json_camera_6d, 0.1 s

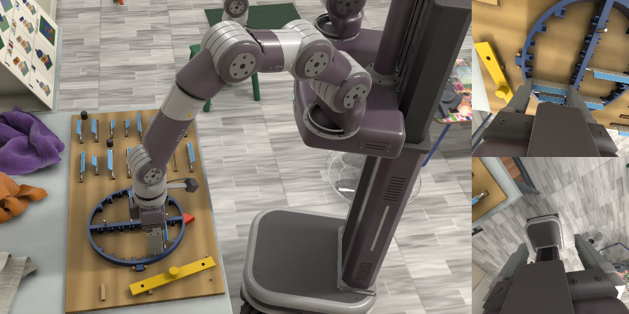R -14 -242 1626, -5 70 71, 14 -70 70, 94. L -179 171 1271, -3 70 71, -17 -70 69, 69. Base. Camera 1072, 5 -70 -71
{"right": {"position": [-0.014, -0.242, 1.626], "rotation": [-0.989, -0.136, 0.065, 0.142, -0.699, 0.701], "gripper": 0.094}, "left": {"position": [-0.179, 0.171, 1.271], "rotation": [-0.984, 0.103, -0.143, -0.173, -0.703, 0.690], "gripper": 0.069}, "base": [0.000, 0.000, 0.000]}

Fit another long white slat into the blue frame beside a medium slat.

{"right": {"position": [-0.014, -0.242, 1.626], "rotation": [-0.989, -0.137, 0.064, 0.142, -0.698, 0.701], "gripper": 0.094}, "left": {"position": [-0.179, 0.171, 1.272], "rotation": [-0.984, 0.103, -0.143, -0.174, -0.704, 0.689], "gripper": 0.079}, "base": [0.000, 0.000, 0.000]}
